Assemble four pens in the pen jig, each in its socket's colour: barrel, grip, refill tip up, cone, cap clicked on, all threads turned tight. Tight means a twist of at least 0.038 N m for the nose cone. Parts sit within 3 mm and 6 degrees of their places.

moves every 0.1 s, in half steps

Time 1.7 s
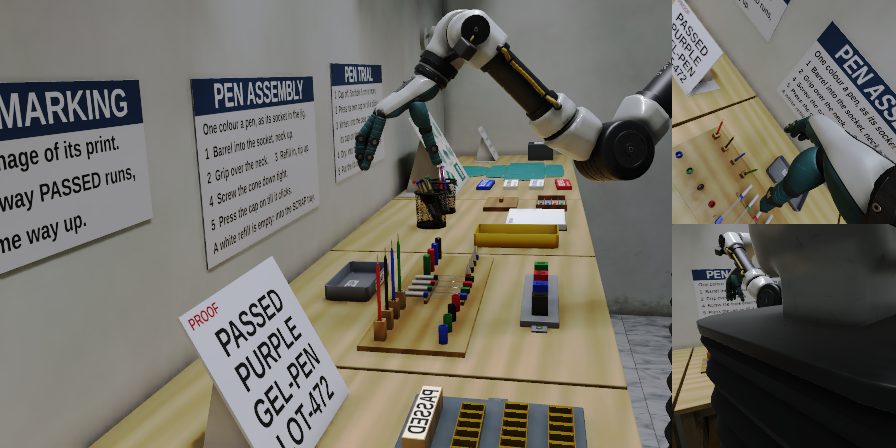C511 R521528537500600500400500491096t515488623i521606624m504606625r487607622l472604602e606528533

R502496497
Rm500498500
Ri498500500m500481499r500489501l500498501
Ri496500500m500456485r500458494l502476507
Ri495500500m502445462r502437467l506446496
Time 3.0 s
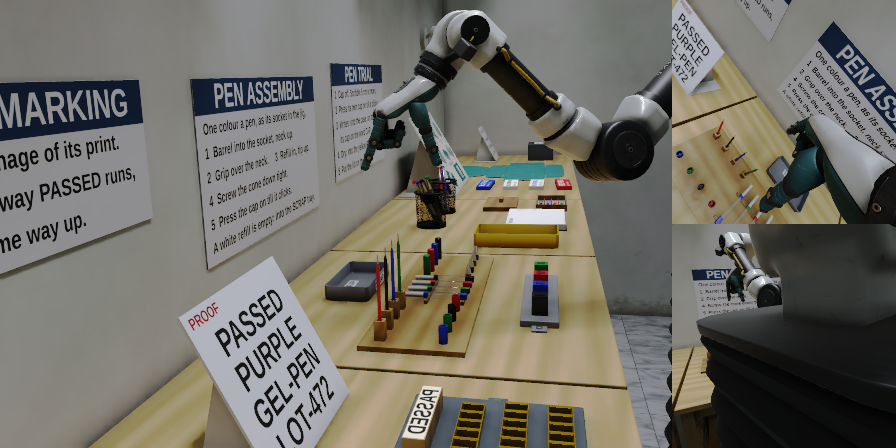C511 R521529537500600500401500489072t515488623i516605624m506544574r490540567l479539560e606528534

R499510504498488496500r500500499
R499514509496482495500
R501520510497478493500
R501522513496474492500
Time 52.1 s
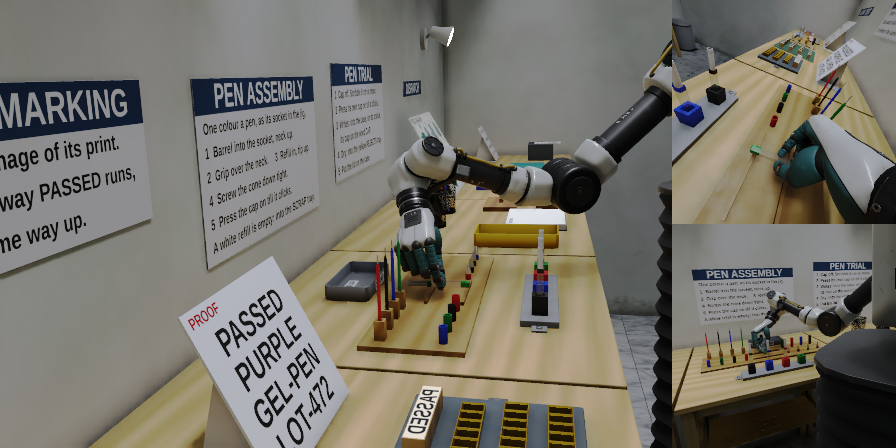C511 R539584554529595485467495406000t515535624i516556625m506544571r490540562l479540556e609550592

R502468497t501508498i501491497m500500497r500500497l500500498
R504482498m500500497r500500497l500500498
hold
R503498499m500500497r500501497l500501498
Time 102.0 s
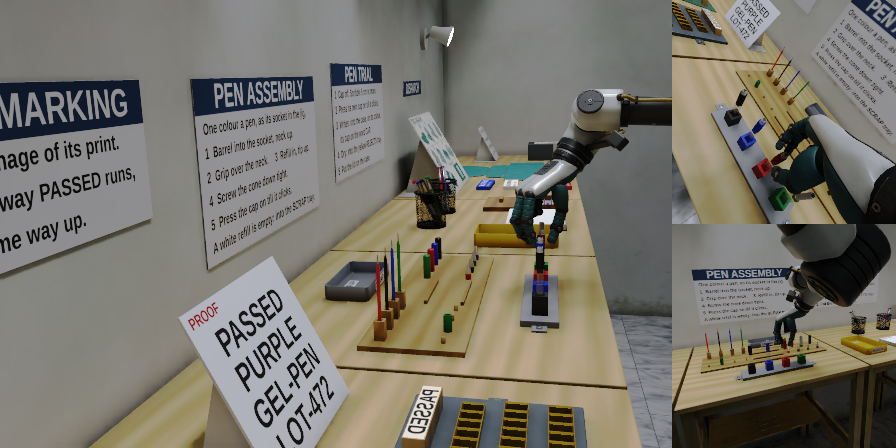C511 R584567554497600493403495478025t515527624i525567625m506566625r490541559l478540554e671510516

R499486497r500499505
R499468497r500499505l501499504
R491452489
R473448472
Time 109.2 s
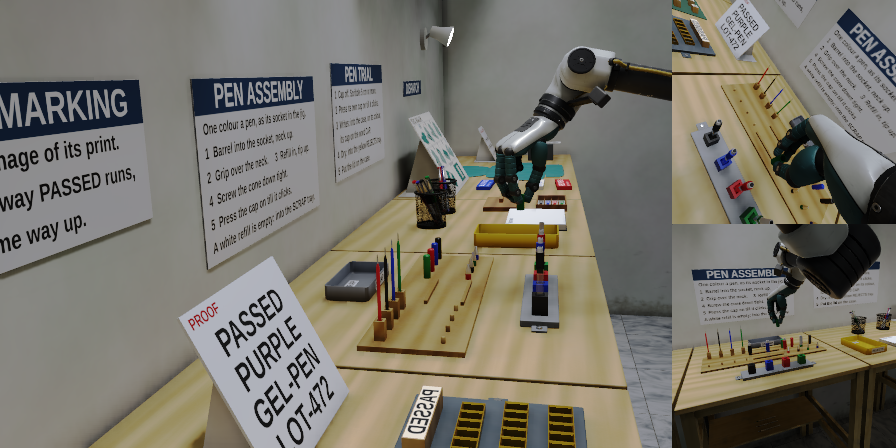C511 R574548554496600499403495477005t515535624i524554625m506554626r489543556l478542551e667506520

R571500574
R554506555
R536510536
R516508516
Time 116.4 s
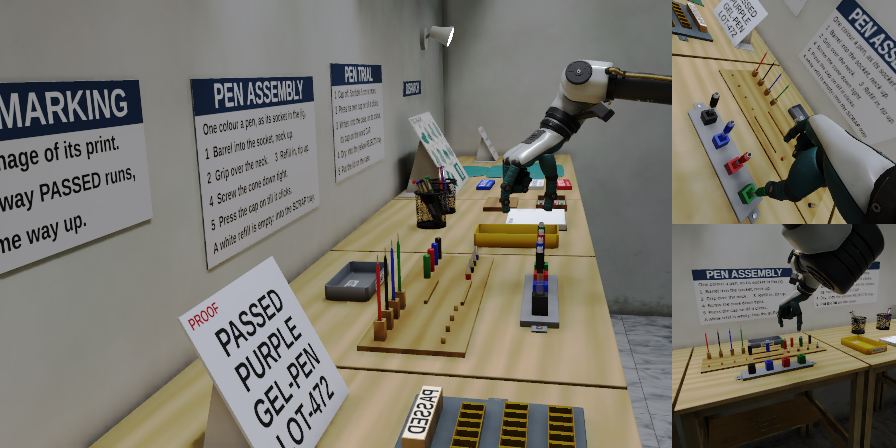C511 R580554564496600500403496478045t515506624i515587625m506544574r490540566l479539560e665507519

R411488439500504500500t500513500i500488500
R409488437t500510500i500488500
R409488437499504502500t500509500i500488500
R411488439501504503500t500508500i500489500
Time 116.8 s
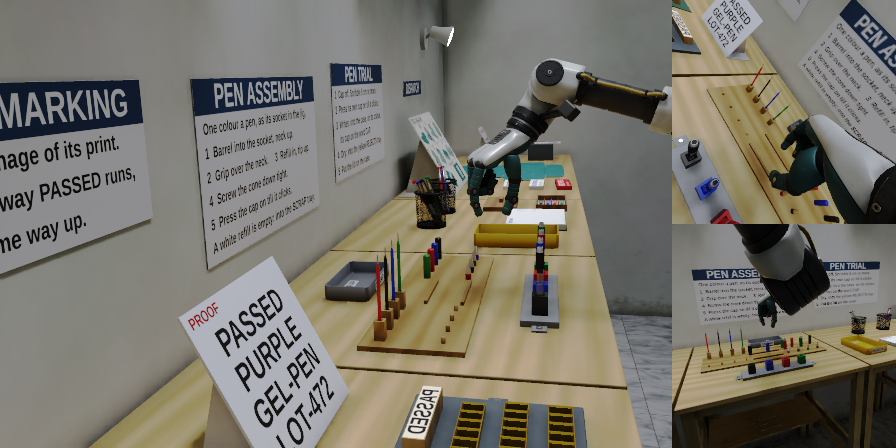C511 R559552549495600499402495481020t515522624i515570626m506544574r490540566l479539560e648516510

R411490439501504503500t500509500i500494500
R411492436502504501500t500501499i500497499
R411492436499506502500t500506498i501492498m500500499r500500499l500500499
R412494437499508502500t500501500i500498500m500499500r500501500l500501500
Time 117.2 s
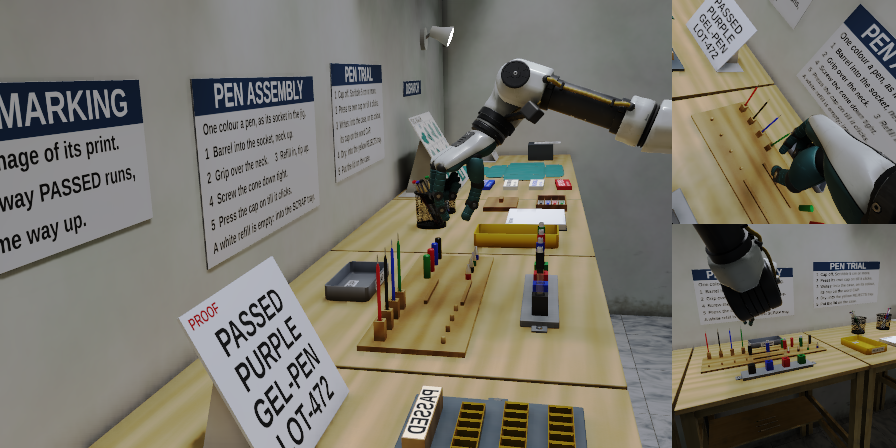C511 R543551538494600500402494484010t515528624i515563625m506544574r490540566l479539560e631519498

R411496439501510503500t500506499i500495499m500500499r500500499l500500499
R411498439501510503500t501509498i501492498m500500497r500500497l501500497
R412498437501508503500t500499500i500501500m500500501r500500501l500500501
R419500441501508503500t500502500i500499500m500499500r500501500l501500500
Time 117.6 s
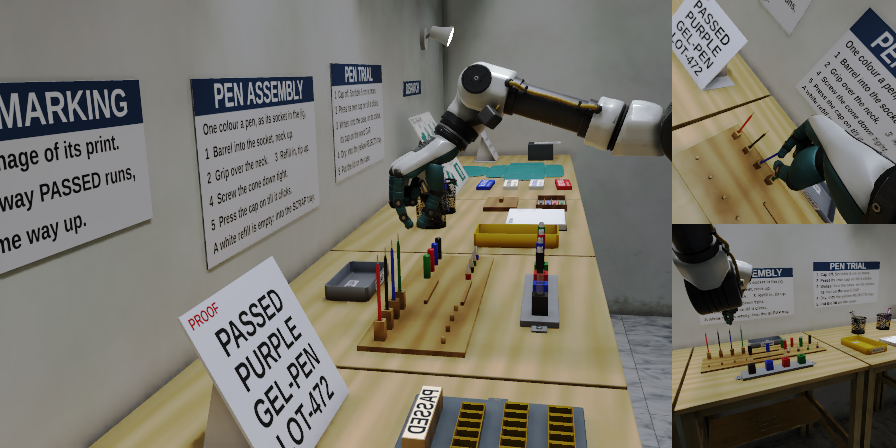C511 R522551524493600499401493491000t516536622i516555623m506544572r490540564l479539558e615516486

R431504449501508503500t499496502i499507502m500500502r500500502l500500502
R456510466i499505501
R479514484
R498510496
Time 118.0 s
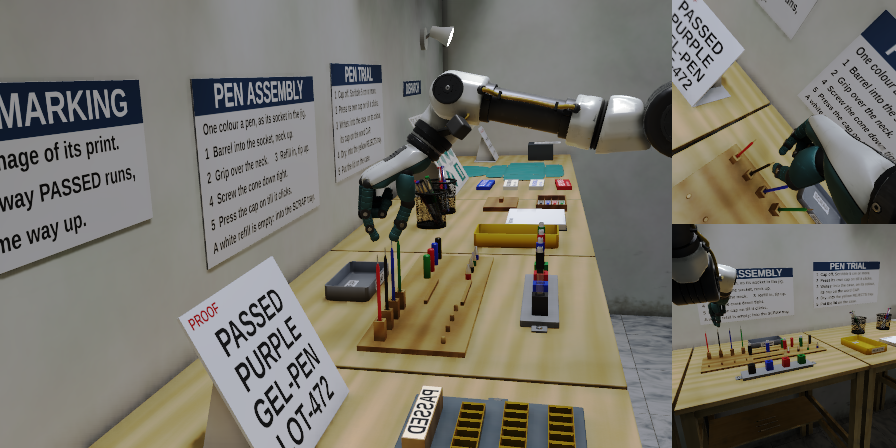C511 R512554516492600499401492494006t515532624i515561625m506544574r490540566l479539559e608512479

hold
hold
hold
hold
hold
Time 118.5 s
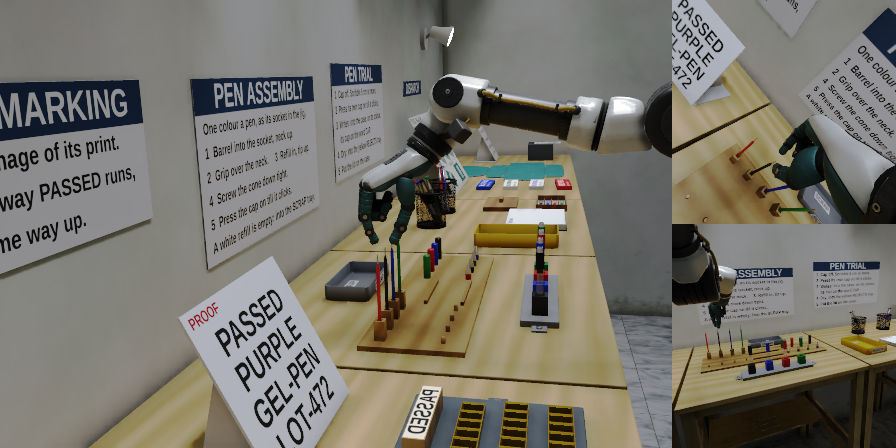C511 R512555516492600499401492494006t515531624i515562625m506544574r490540566l479539560e608512479

hold
R501514498
R502530497502502501500
R502540497
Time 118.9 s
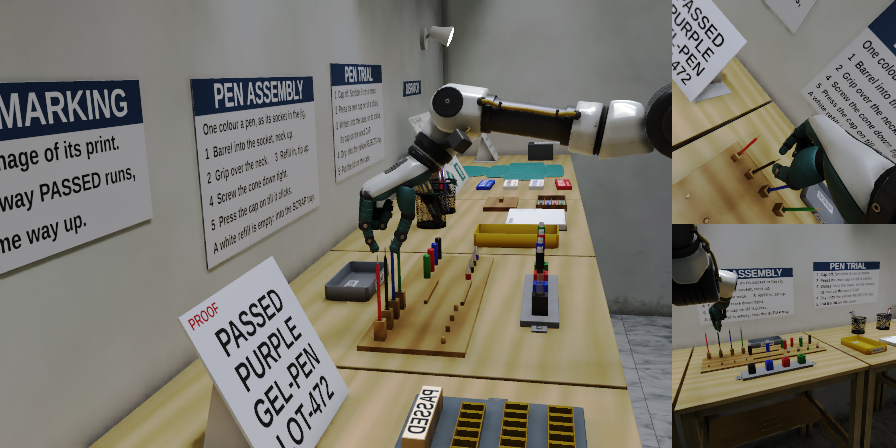C511 R512558517491600500401491495006t515531624i515562625m506544574r490540566l479539560e608512479

R502534497
R502520497
hold
hold
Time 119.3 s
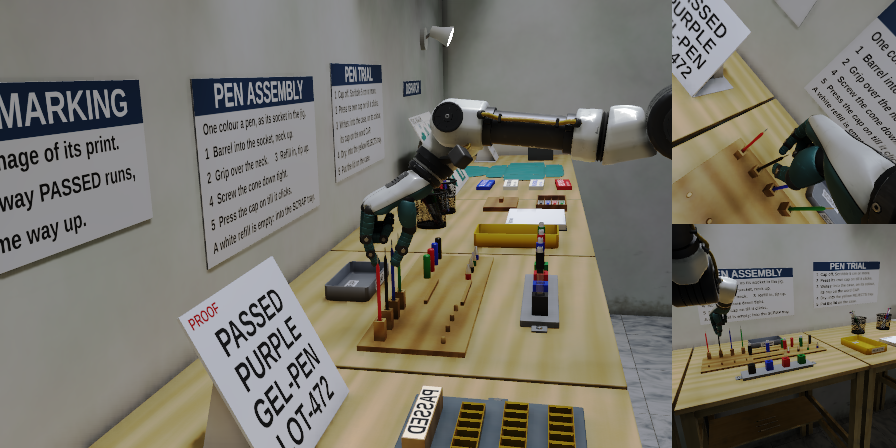C511 R512563516491600500401491495006t515531624i515562625m506544574r490540566l479539560e608513479

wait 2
Rt500506500i500496500
hold
Rt500506500
Rt500505500i500496500
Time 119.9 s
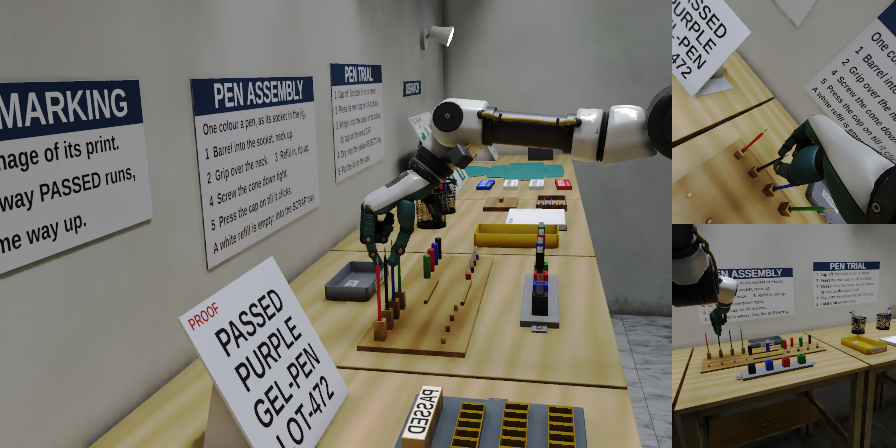C511 R512563516491600500401491495000t515536624i516559625m506544574r490540566l479539560e608513479

Rt500504500i500496500
Rt500505500i500496500
Rt500503499i500498499r500500499
Rm500500498r500500498l500500499
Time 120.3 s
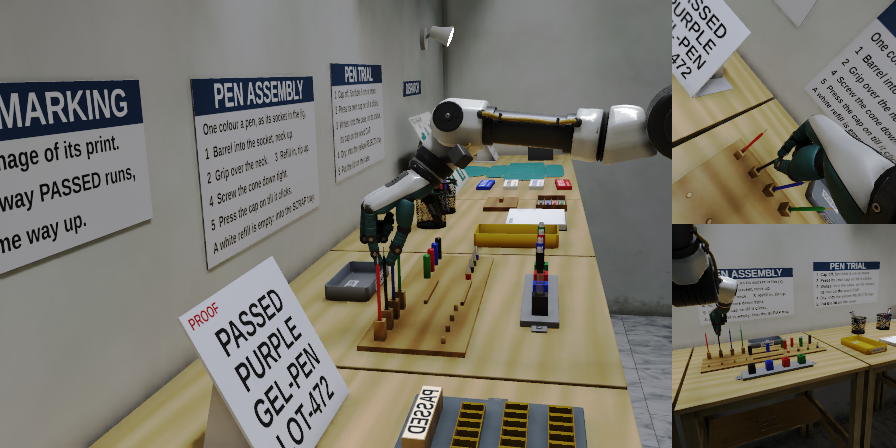C511 R512563516491600500401491495000t515539625i516557626m506544574r490540566l479539560e608513479

R501494498l500500498
R501478498m500500497r500501498
R501458498
R502444497
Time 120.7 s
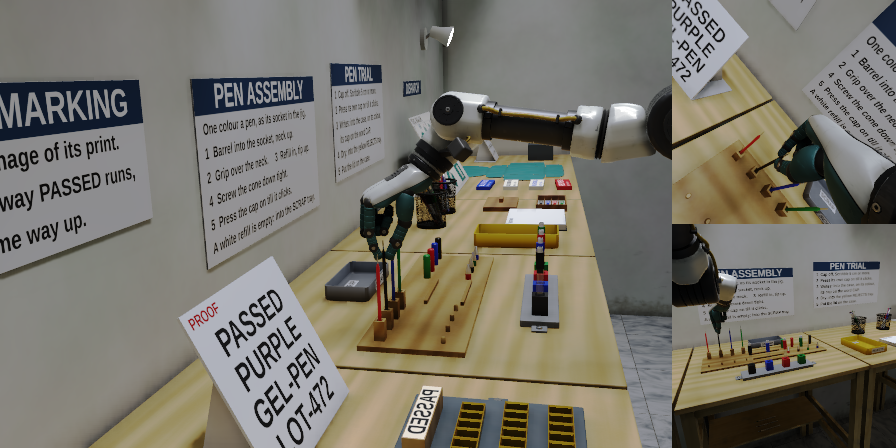C511 R512561517491600500401491495000t515539624i516557625m506544572r490540564l478539558e608513479

R502442497
R501462498
R501484498
hold
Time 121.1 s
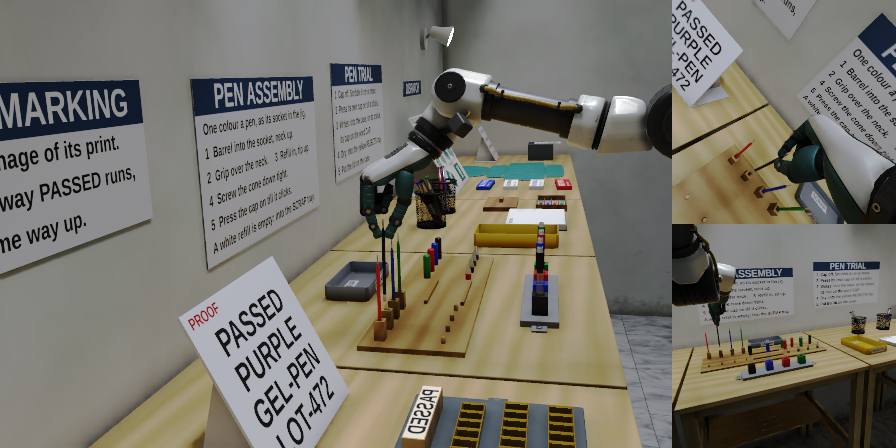C511 R512552517491600500401491495000t515539624i516557625m506544571r490541563l478539558e608513479

hold
R517484497500494500500
R536472500500488500500
R563454503500478500500
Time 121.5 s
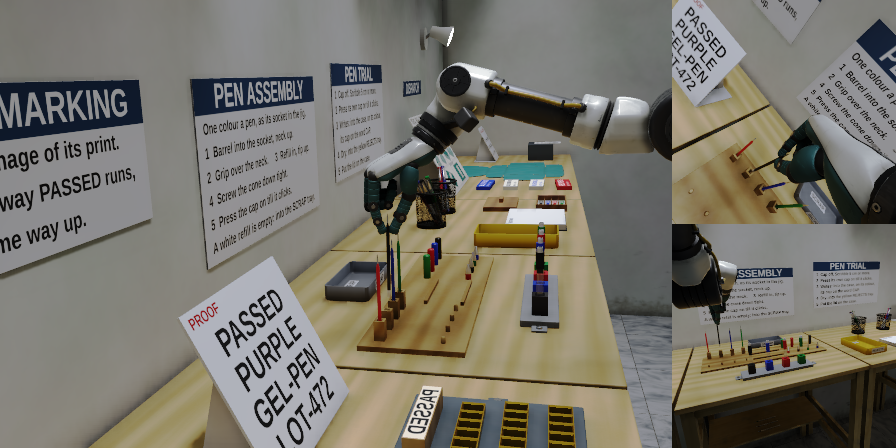C511 R515550517491600500401491491000t515539624i516557625m506544571r490541563l478539558e611514480

R580442505500472500500
R592434506500468500500
R598432505499466497500
R602436505499466497500
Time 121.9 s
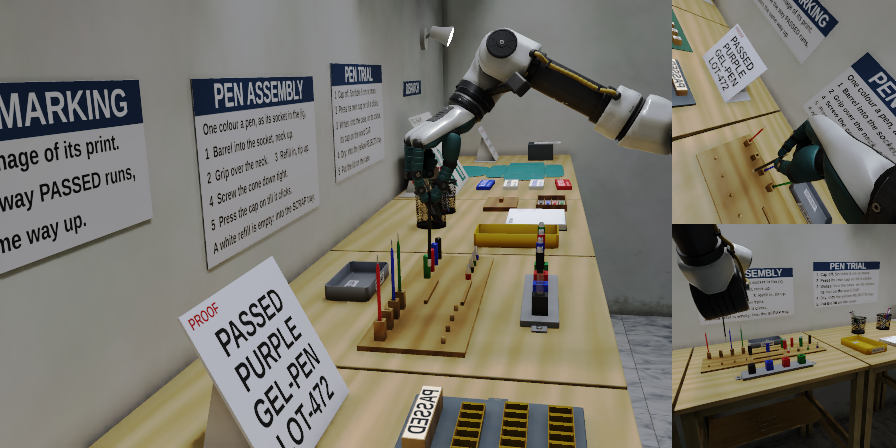C511 R533538519491600498405491470000t515539624i516557625m506544571r490541563l478539558e623519490

R605442508498468499500
R610458508498472499500
R614474509498478499500
R617488508498482499500
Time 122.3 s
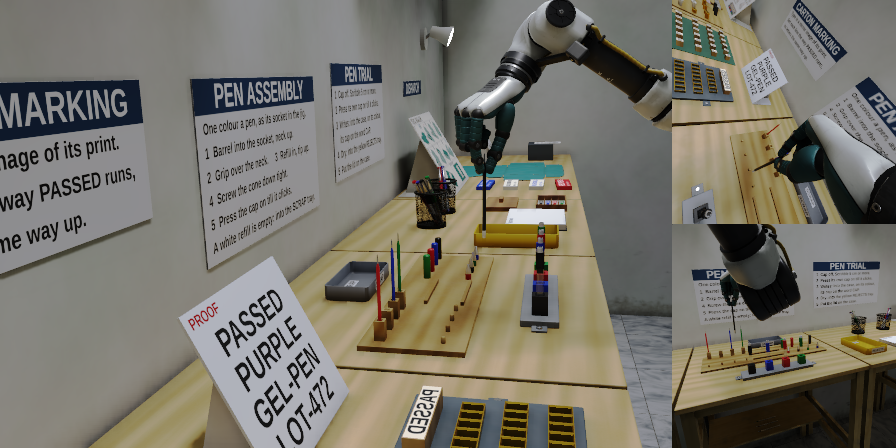C511 R555529521492600497413492452000t515539624i516557625m506544571r490541563l478539558e644517506

R612496505498486499500
R588504501498490499500
R556510499498494499500
R526508498
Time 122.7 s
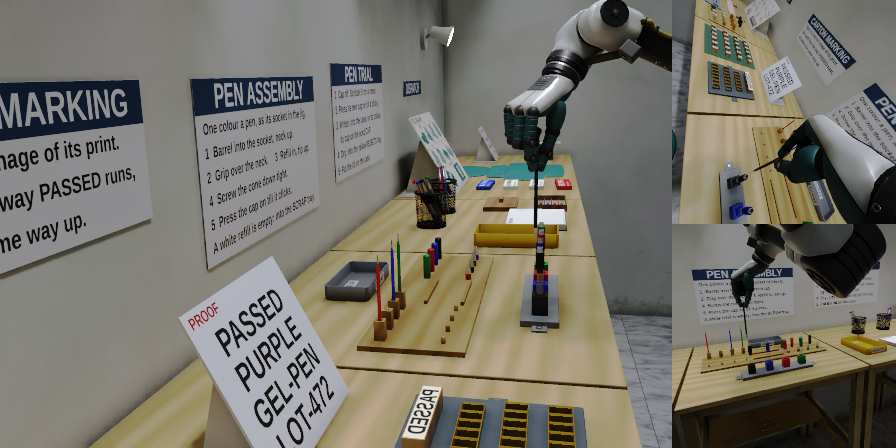C511 R574530523493600497416492446000t515539624i516557625m506544571r490541563l478539558e669507520

R506502499
hold
hold
hold
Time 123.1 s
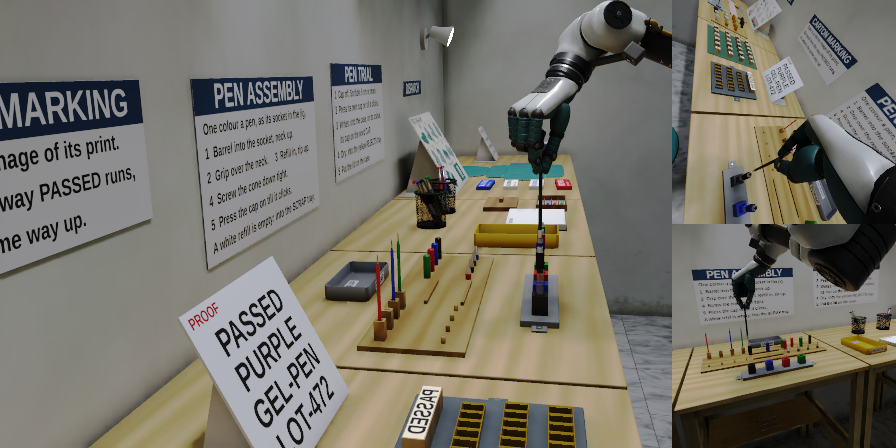C511 R574531523493600496417492445000t515539624i516557625m506544571r490541563l478539558e671505521

Rt501502499r500500499l501501499
hold
hold
hold
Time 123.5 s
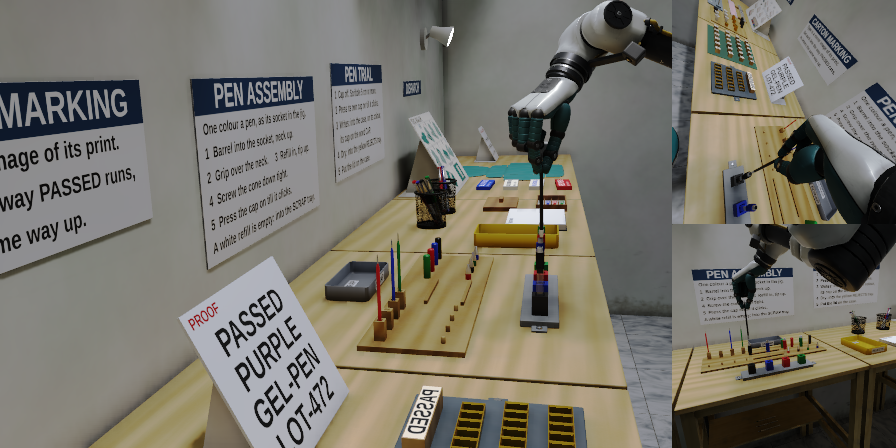C511 R574531523493600496417492446000t515539624i516557625m506544571r490541563l479540557e671505521

hold
hold
R501508498
R500520500
R498520499
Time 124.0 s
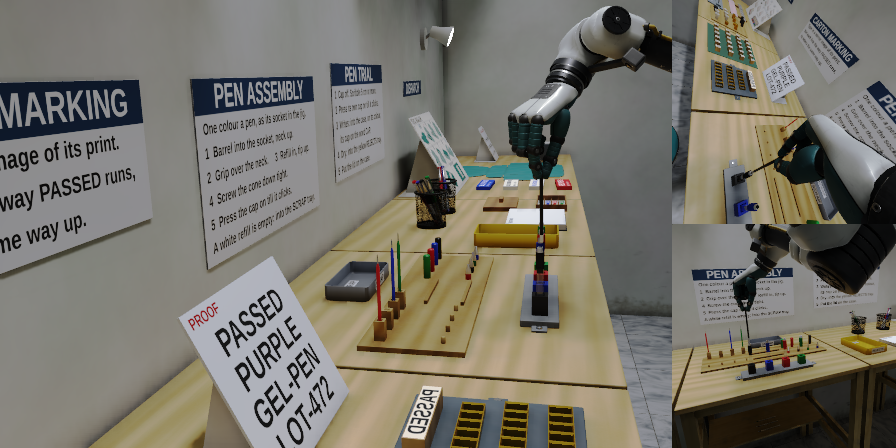C511 R575533523493600496416492446000t515539624i516557625m506544571r490541563l479540557e671506520

R497512498
R497506498
R497506498
hold
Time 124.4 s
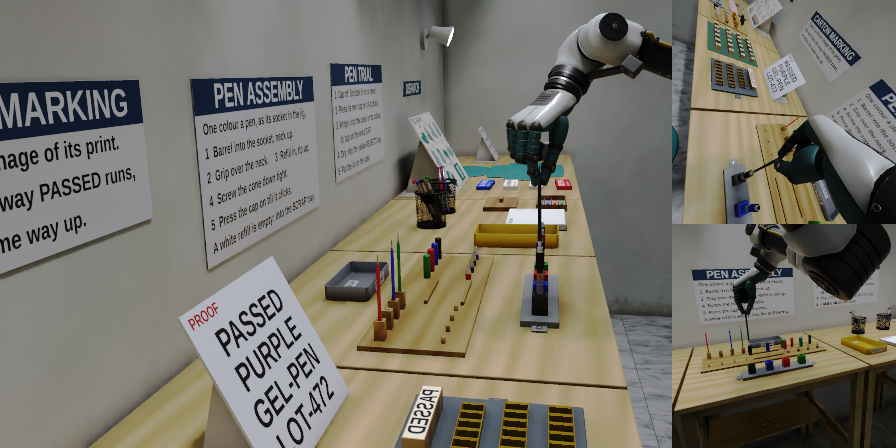C511 R574536523493600496417492446000t515539624i516557625m506544571r490541563l479540557e670508518

hold
hold
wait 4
R501514498
R501534498
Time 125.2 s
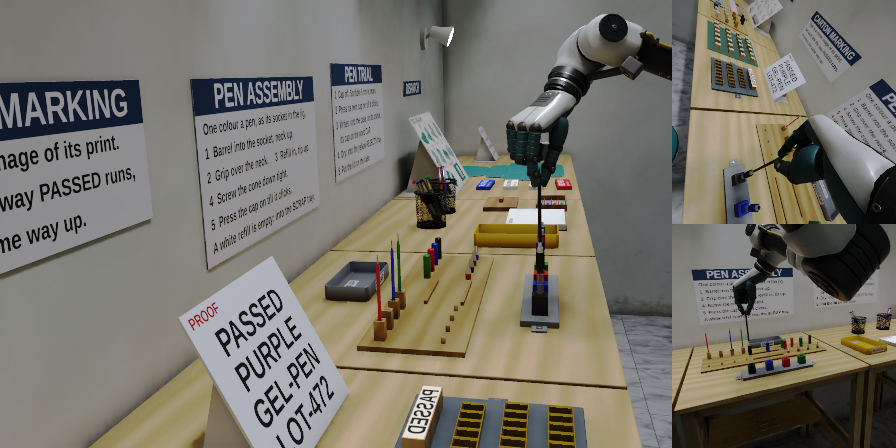C511 R574537523493600496417492446000t515539624i516557625m506544571r490541563l479540557e670509518

R502560497499500502500
R502578497501500503500
R504582498501500503500
R504574498501500503500
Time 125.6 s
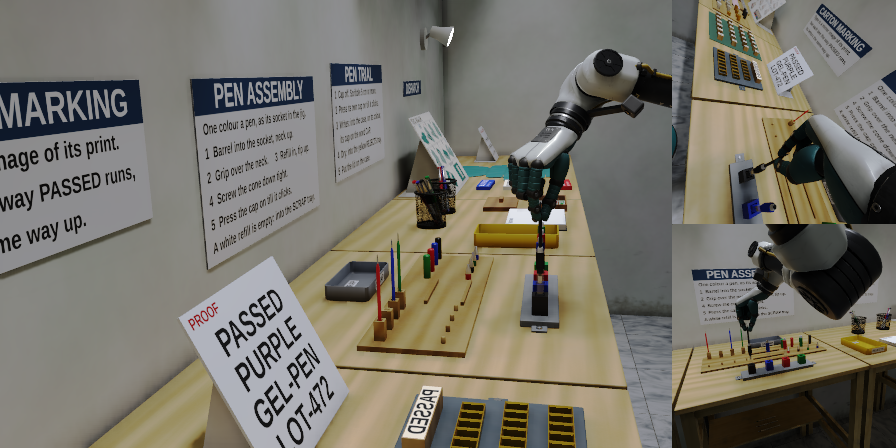C511 R574550523492600496417491446000t515539624i516557625m506544571r490541563l479540557e670516512

R502556497
R502536497
R499516497
hold
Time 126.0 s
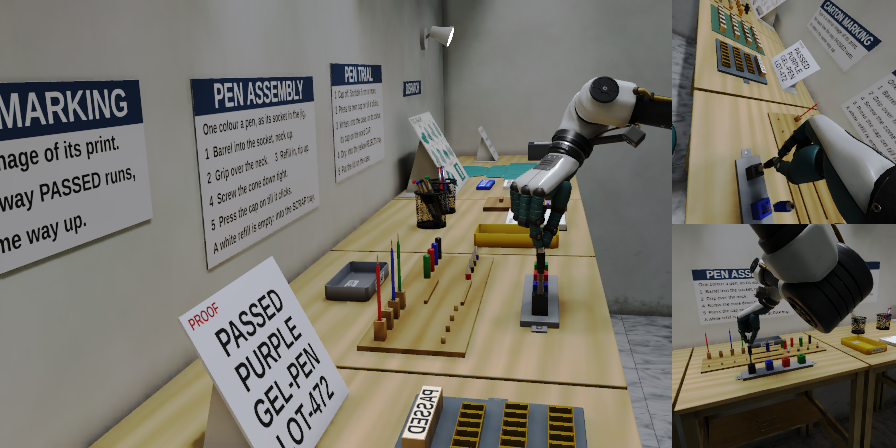C511 R575561523491599495417490446000t515539624i516557625m506544571r490541563l479540557e670519508

hold
hold
hold
Rt500501500
Ri500499500
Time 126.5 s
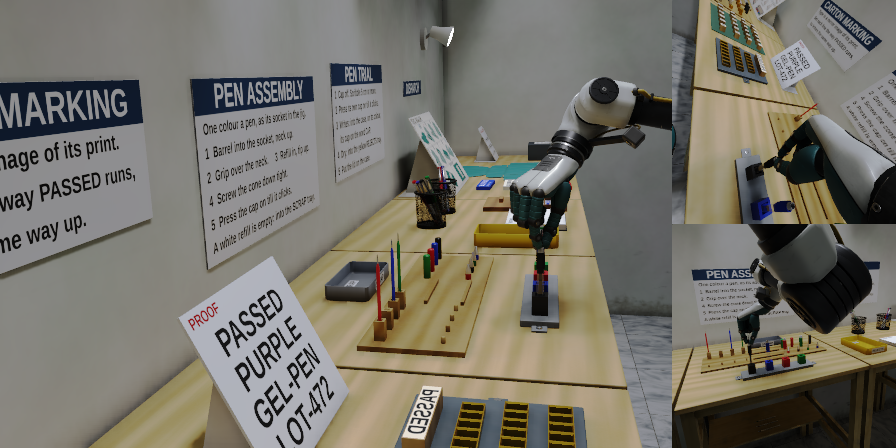C511 R575561523491599496417490446000t515539624i516557625m506544571r490541563l479540557e670519508

Rt500499500i500501500
Rt500497500i499504500
Rt500495500i499505500
Rt500495500
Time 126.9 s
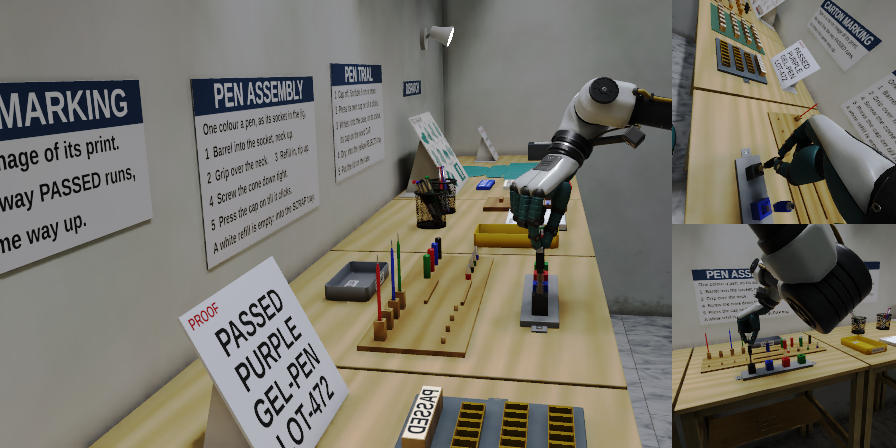C511 R575561523491599496417490446001t515536624i516560625m506544571r490541563l479540557e670519508

Rt500496500m500500502r500500502l500500501
Rt500497500i500501500l500500502
R499494497m500500502r500500502
R499478497r500500502
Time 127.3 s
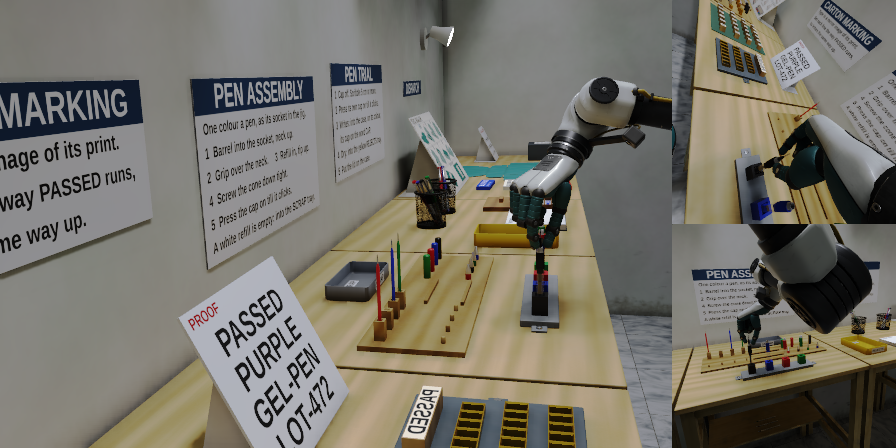C511 R575561523491599496417490446006t515532624i515562625m506544573r490541565l479540558e670519508

R497458498m500500501l500499501
R478444500500506500500r500499501
R455444503500516500500
R423464507500526500500
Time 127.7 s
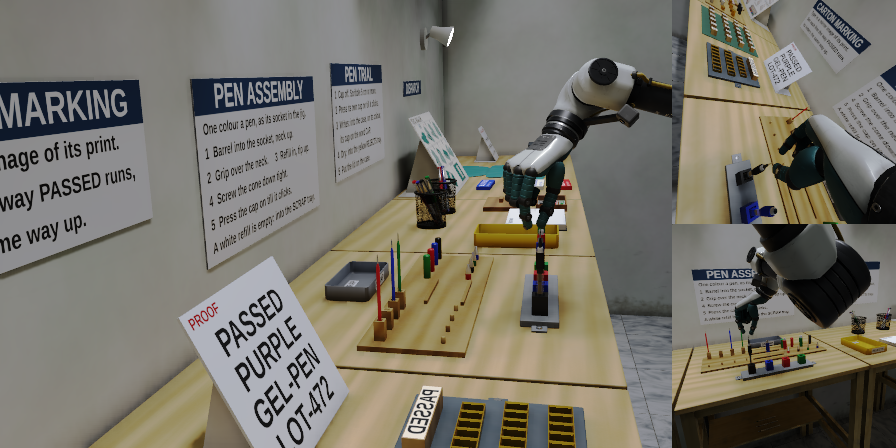C511 R571552524490599496414490450006t515532624i516562625m506544574r490540566l478539559e667518509

R401486508498534499500
R389500508499536497500
R389502508501538498500
R389502508501538498500
